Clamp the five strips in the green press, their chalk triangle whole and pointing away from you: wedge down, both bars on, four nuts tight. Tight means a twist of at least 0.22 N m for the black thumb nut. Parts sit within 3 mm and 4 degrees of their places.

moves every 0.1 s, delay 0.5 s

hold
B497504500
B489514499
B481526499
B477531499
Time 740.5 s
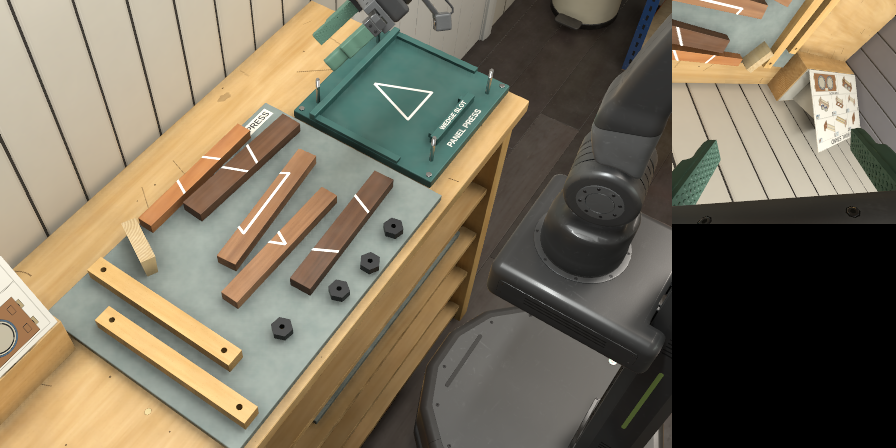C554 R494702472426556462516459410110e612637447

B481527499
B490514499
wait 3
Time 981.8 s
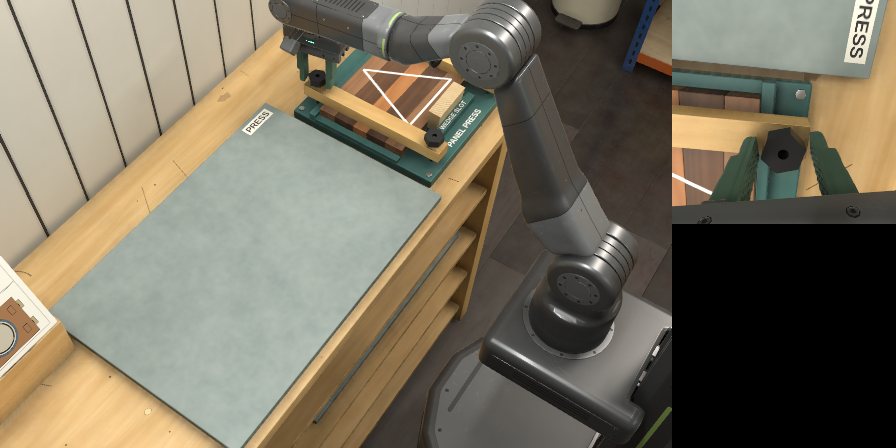C554 R490774532500600500402500521043e555694469

hold
hold
hold
R500500500500516500500
R500500500500532500500
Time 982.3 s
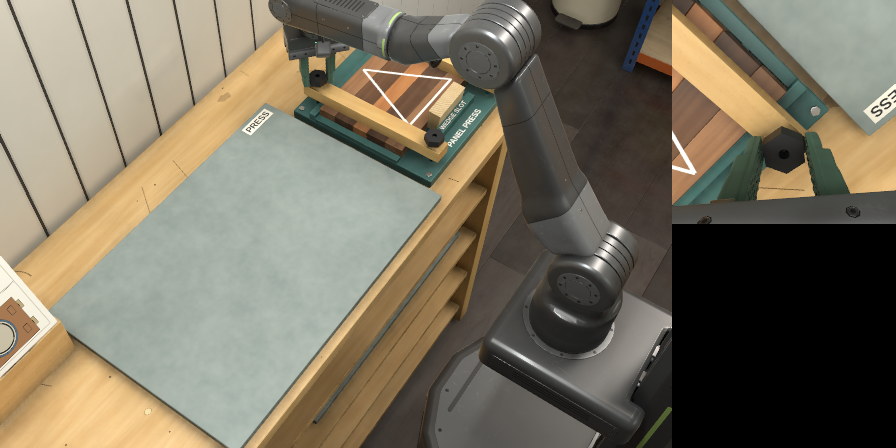C554 R490774531500600500403500475035e555694469

R500500500500545501500
R500500500500553500500
R500500500500557500500
R500500500500558500500
R501500500500558500500
R501500500500557500500
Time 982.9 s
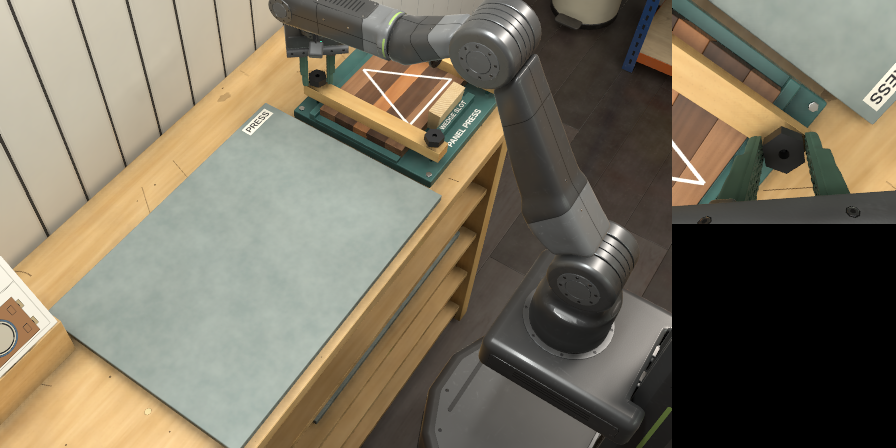C554 R490774531500600500400500504035e555694469

R501500499500557500500
R501500499500557500500
R501500499500557500500
R501500499500557500500
R501500499500557500500
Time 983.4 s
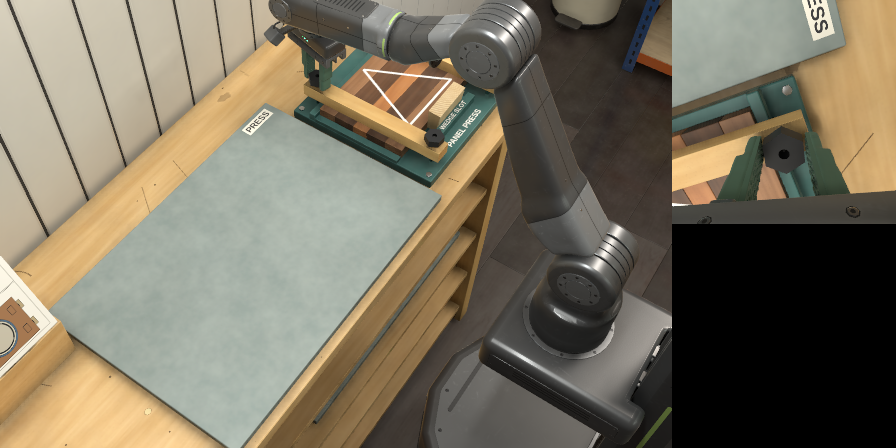C554 R490774532500600500452500588035e555694469

R501500499500557500500
R501500499500557500500
R501500499500557500500
R501500499500556500500
R500500499500556500500
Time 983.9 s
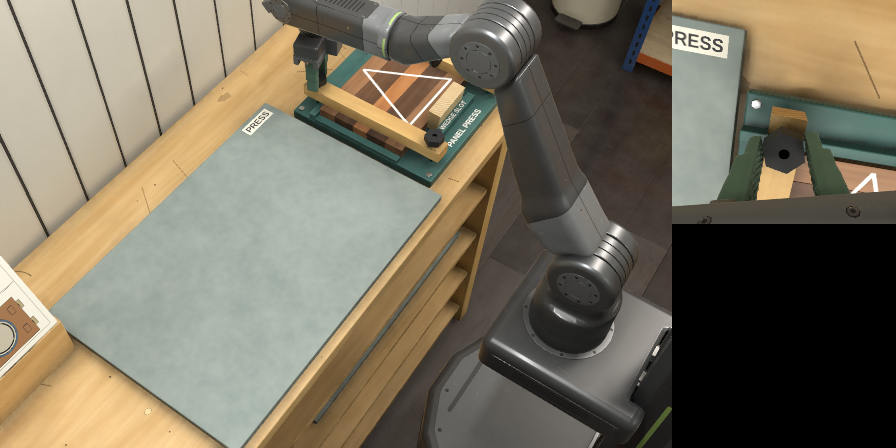C554 R490774532500600500552500585035e555694469

R500500499500557500500
R500500499500557501500
R500500499500557501500
R500500499500557500500
R500500499500557501500
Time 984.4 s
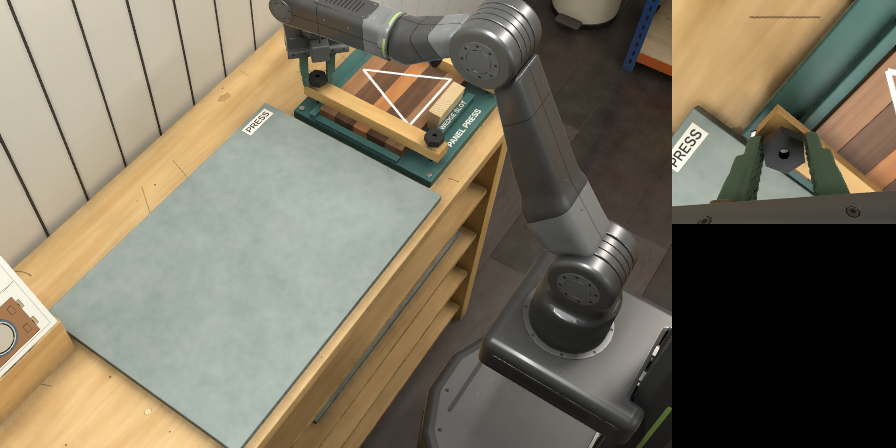C554 R490774532500600500600500498035e555694469

R500500499500556501500
R500500499500552500500
R500500499500545501510
R500500499500533501508
R500500499500521500500
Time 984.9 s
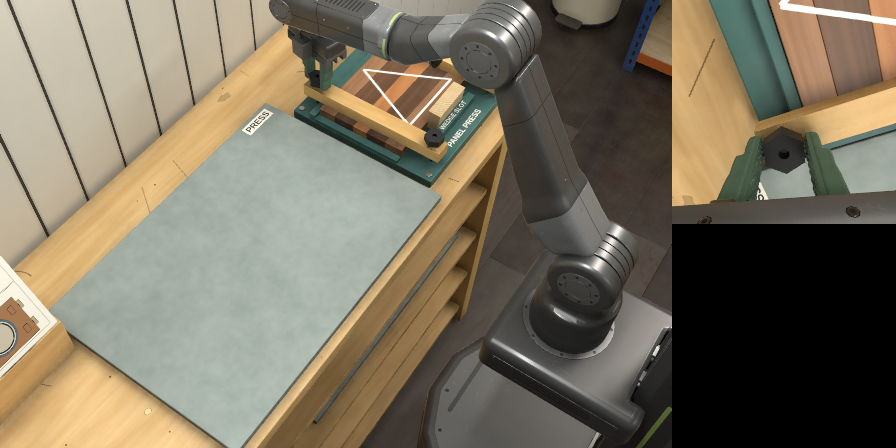C554 R491775532500600500548500413035e555694469

R500500499500504500500
R500499500500488501500
R501498500500472501500
R501499500500460500500
R501499499500451500500
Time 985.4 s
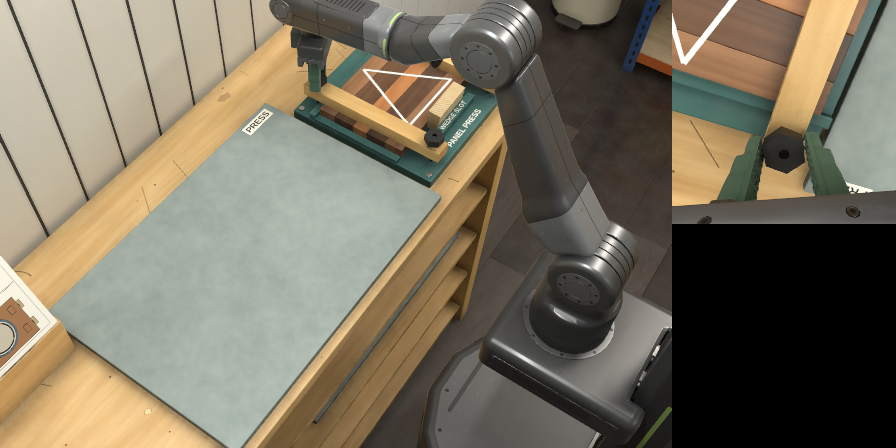C554 R490775532500600500472500404044e555694469

R501499499500446500500
R501499499501444500500
R501500500501443500500
R500499500500443500500
R501499500500444500500
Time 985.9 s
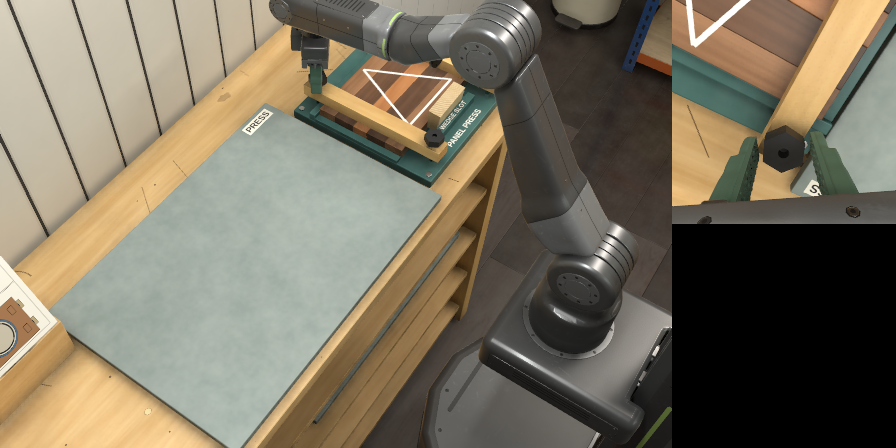C554 R490775532500600500514500401043e555694469

R501499499500444500500
R501499499500443500500
R500499499500443500500
R501500500500443500500
R501500499500443500500
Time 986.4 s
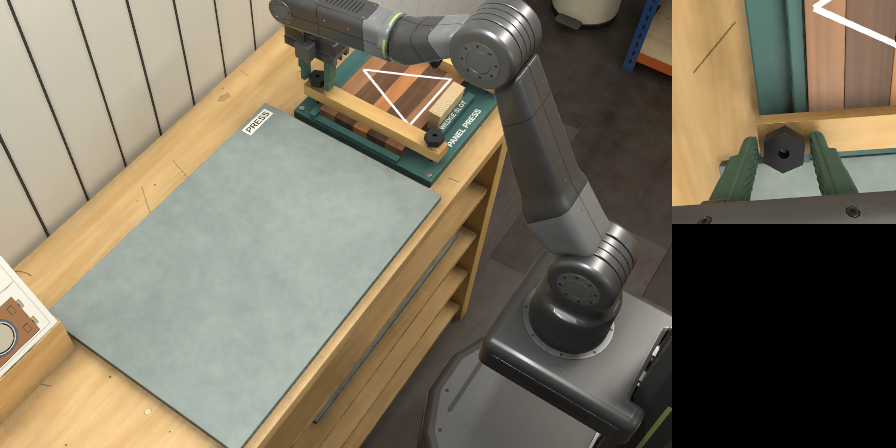C554 R490775532500600500592500461043e555694469

R501499499500444500500
R500499499500444500500
R501499500501443500500
R501500500501443500500
R501499499500443500500
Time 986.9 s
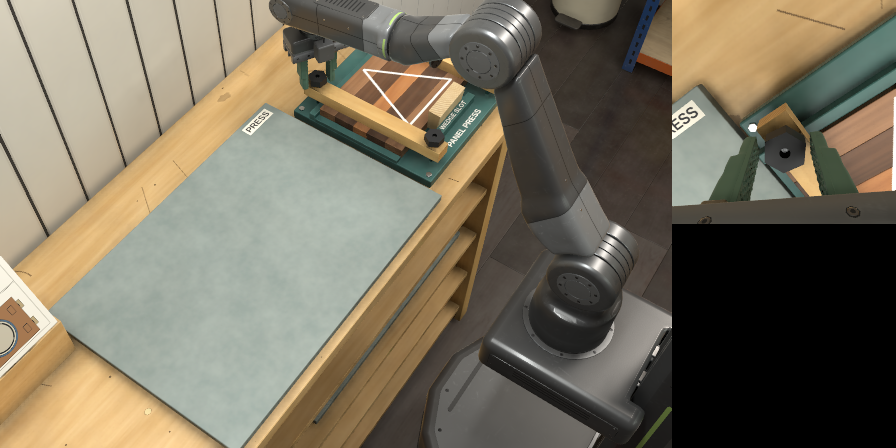C554 R490775532500600500580500560043e555694469

R500499499500443500500
R501499500500444500500
R501499500500444500500
R501500500500443500500
R501500499501443500500
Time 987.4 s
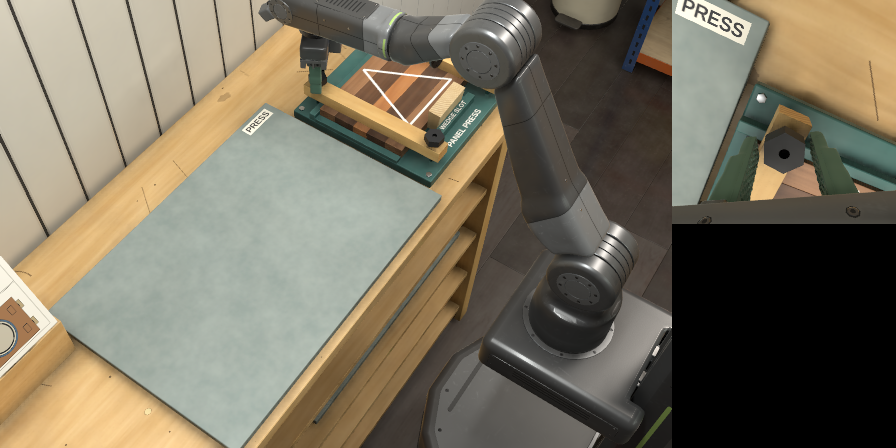C554 R490775532500600500489500599043e555694469

R501499499501445500481
R500498499500451500500
R500499500500460500500
R501500500500476500500
hold
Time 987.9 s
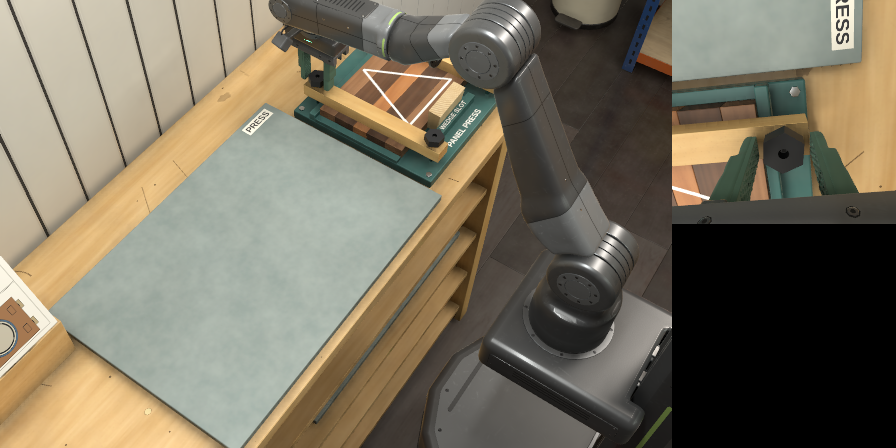C554 R490775532500600500408500540043e555694469

hold
hold
hold
hold
hold
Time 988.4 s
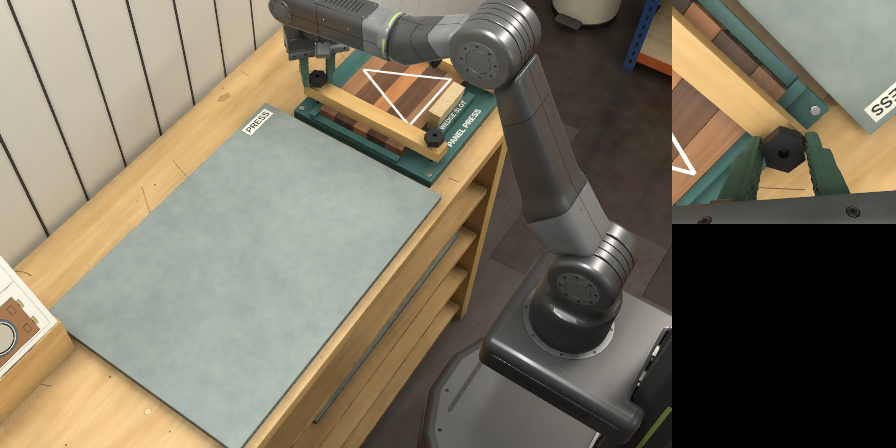C554 R490775532500600500404500473035e555694469

hold
R500500498
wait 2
R500500498500515501500
R500500498500532501500
R500500498500546501500
R500500498500553501500
R500500498500556501500
R500500498500557501500
R500500498500558501500
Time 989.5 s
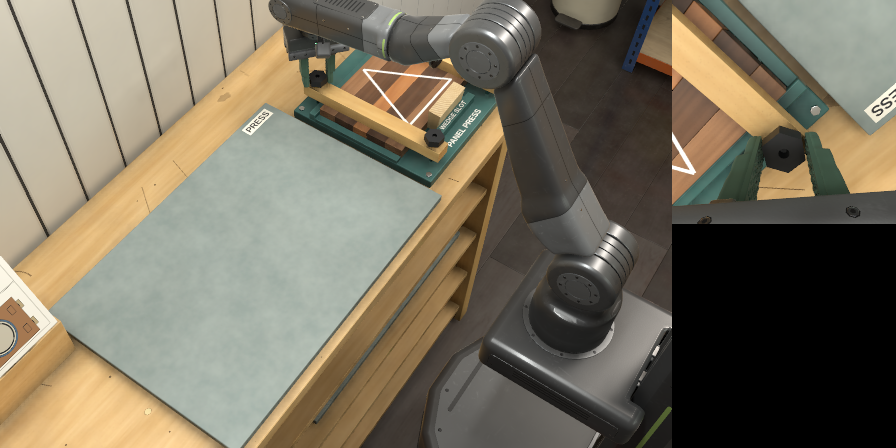C554 R490775532500600500401500487035e555694469

R500500498500558501500
R500500498500557501500
R500500498500557501500
R500500498500557500500
R500500498500557500500
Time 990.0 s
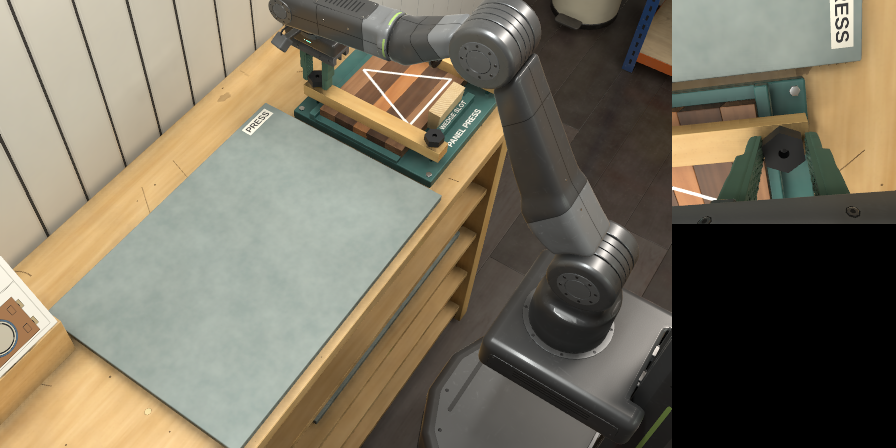C554 R490775532500600500434500575035e555694469

R500500498500558500500
R500500498500558500500
R500500498500557500500
R500500498500557500500
R500500498500557500500
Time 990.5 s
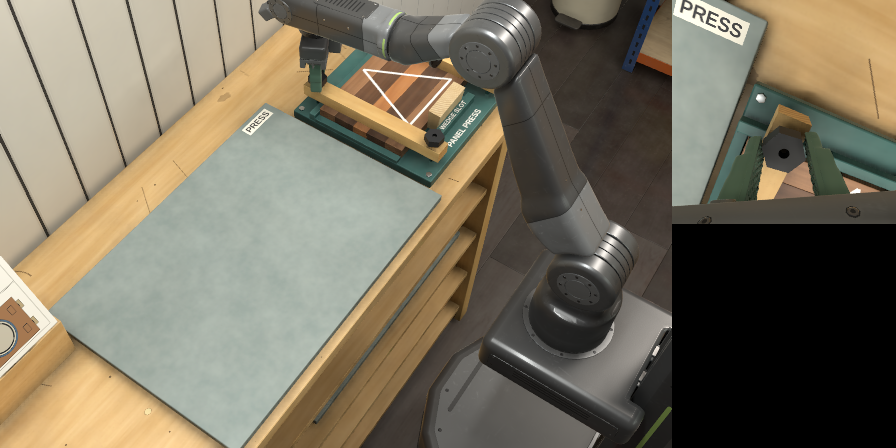C554 R490775532500600500531500595035e555694469

R500500498500558500500
R500500498500558500500
R500500498500557500500
R500500498500557500500
R500500498500557500500
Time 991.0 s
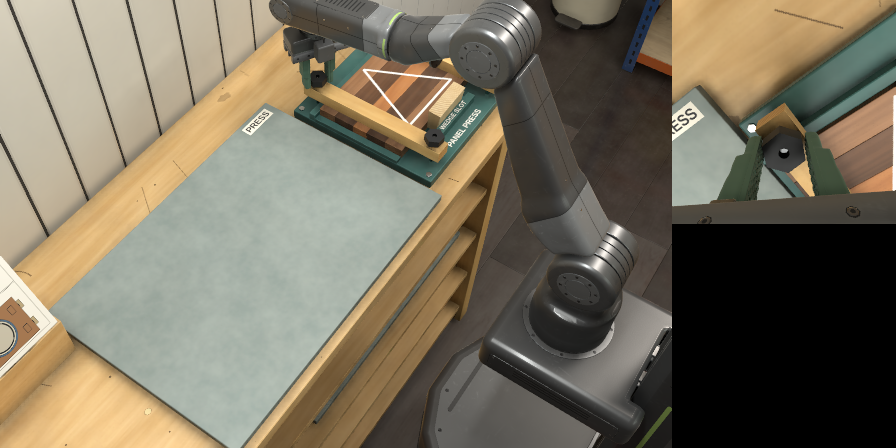C554 R490775532500600500598500521035e555694469

R500500498500557500500
R500500498500557500500
R500500498500553500500
R500500498500547500510
R500500498500535500509
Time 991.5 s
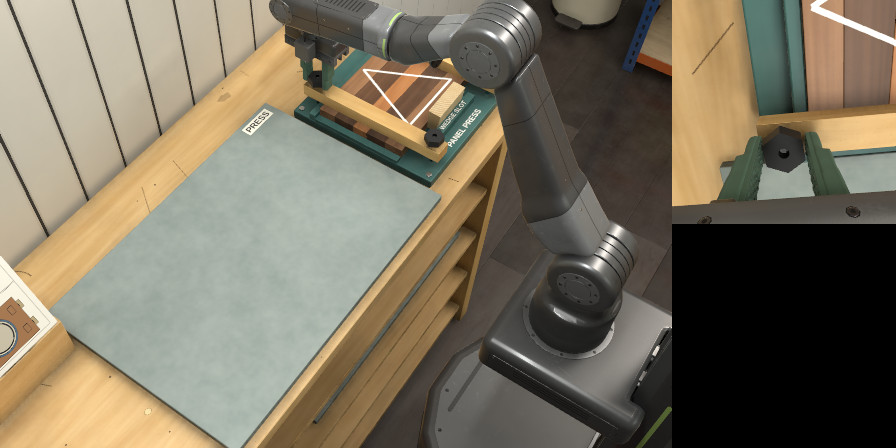C554 R490775532500600500567500426035e555694469

R500500498500521500500
R500500498500504500500
R501499499500490500500
R501499500500475500500
R501499500500464500500
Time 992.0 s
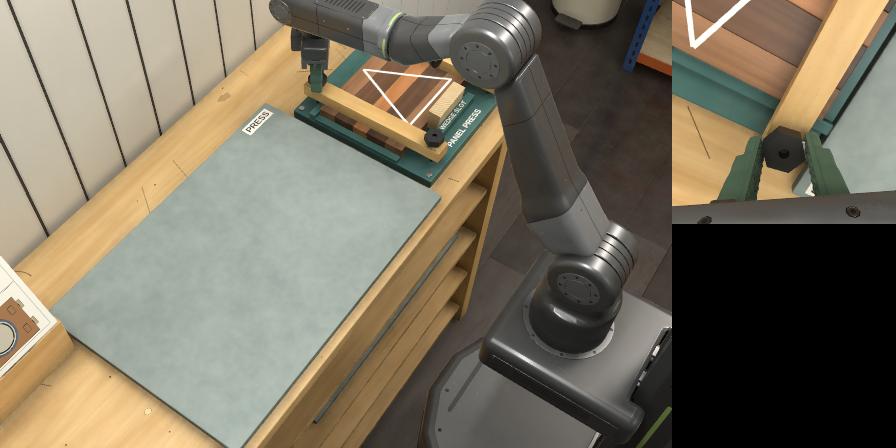C554 R490775532500600500481500402035e555694469

R501499500500455500500
R501499499500450500500
R501499499500447500500
R501499499500446500500
R501499500500446500500
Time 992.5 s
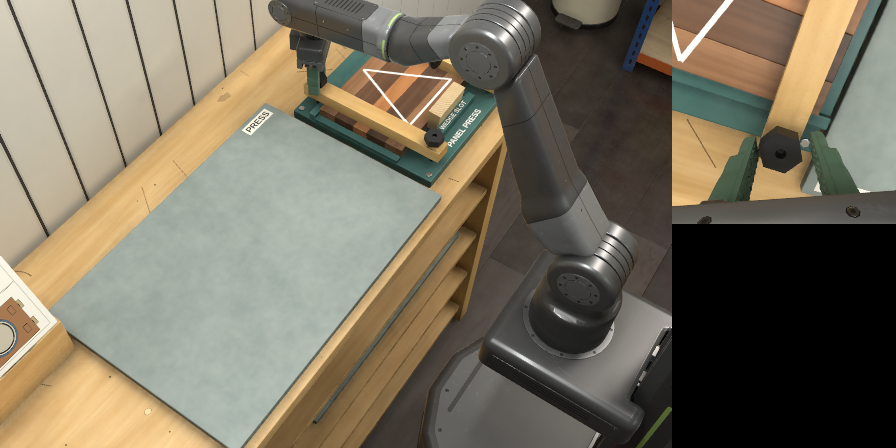C554 R490775531500600500495500400044e555694469

R500500500500446500500
R500500500500447500500
R501499499500447500500
R501499499500446500500
R501499499500446500500
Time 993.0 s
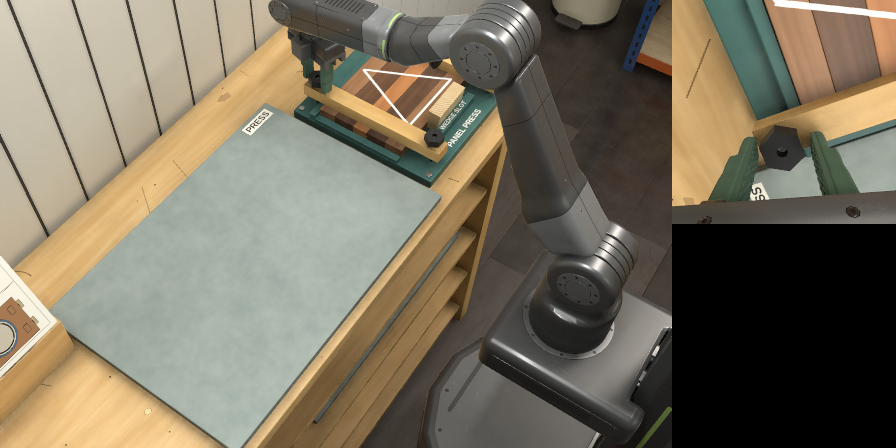C554 R490775531500600500577500437044e555694468

R500500500500446500500
R501499500500446500500
R501499500500446500500
R501499499500447500500
R501499499500447500500
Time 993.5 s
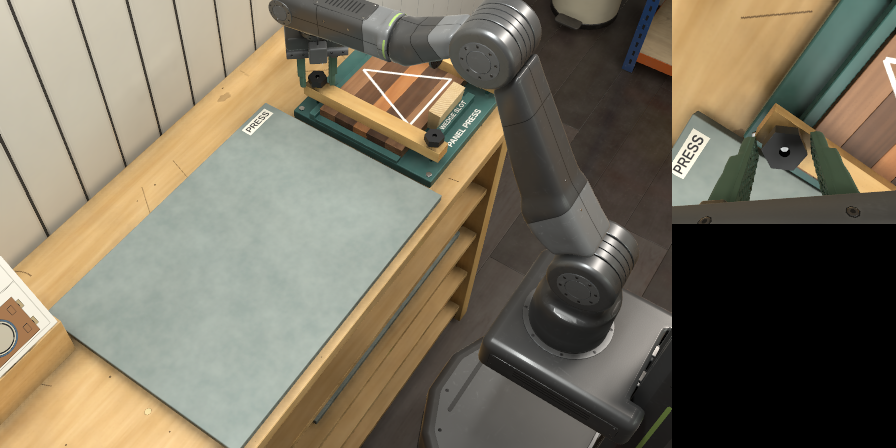C554 R490775531500600500595500530044e555694469

R501499499500446500500
R501499500500446500500
R500500500500446500500
R500500499500446500500
R501499499501447500500
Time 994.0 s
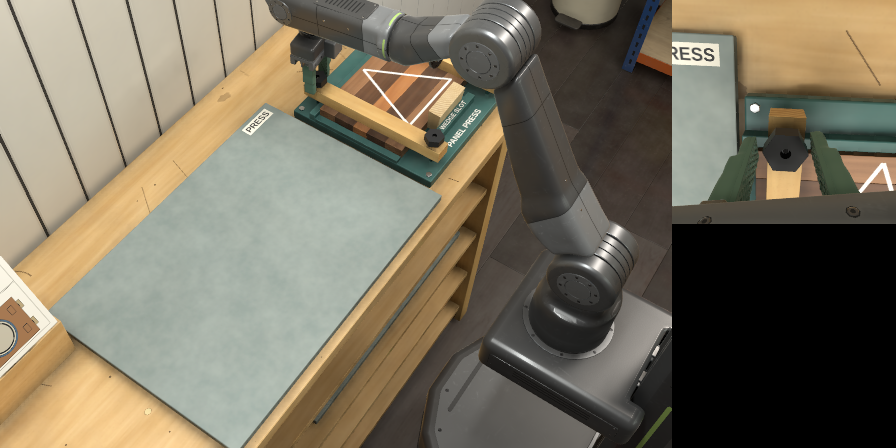C554 R490775531500600500528500596044e555694469

R501499499501447501500
R501499499500446500500
R501499500500446500500
R500499500500448500480
R501499500500455500500
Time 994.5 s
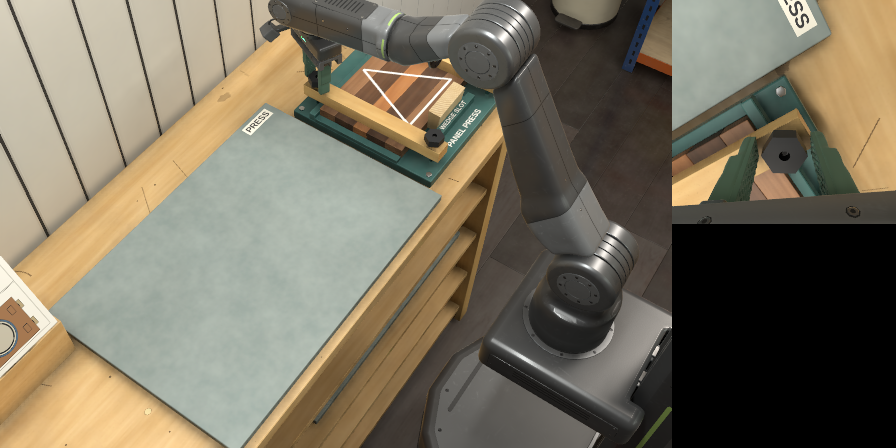C554 R490775531500600500435500576044e555694469

R501500499500464500500
R501500499500479500500
hold
hold
hold
